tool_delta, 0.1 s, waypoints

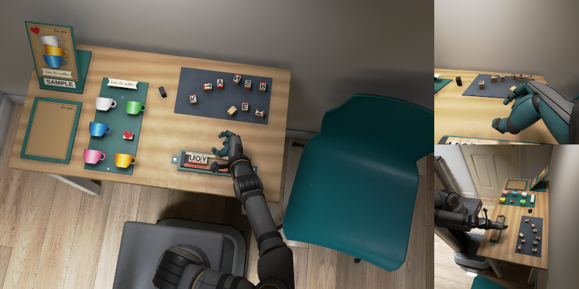R 12 1194 310, -59 76 27, 43 1 90, 20, tips 13 16 105, 13 62 105, 5 36 62. Base. Camera 2068, 1 97 25, 100 -1 0

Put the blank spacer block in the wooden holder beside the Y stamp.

R490546495485503517501t500500500i500500500m500500499 B500500500
